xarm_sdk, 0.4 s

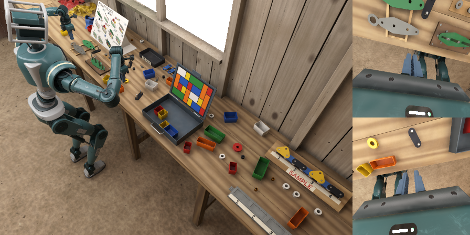R 349 -320 181, 0 -1 -100, 0 -100 1, 16. L 349 319 178, 0 0 -100, -1 -100 0, 3. Base. Camera -254 -1428 1274, 45 46 -77, 72 -69 1
right.set_servo_cartesian([349.0, -319.8, 180.9, 179.1, -0.1, 0.1])
right.set_gripper_position(127)
left.set_servo_cartesian([349.5, 319.0, 178.2, -179.9, -0.2, -0.3])
left.set_gripper_position(24)
base.move(0.0, 0.0, 0.0)

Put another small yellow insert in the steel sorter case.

right.set_servo_cartesian([348.8, -320.9, 180.5, 179.3, -0.1, 0.1])
left.set_servo_cartesian([349.4, 318.0, 178.7, -179.7, -0.2, -0.3])
left.set_gripper_position(51)
base.move(3.6, 9.8, 2.7)
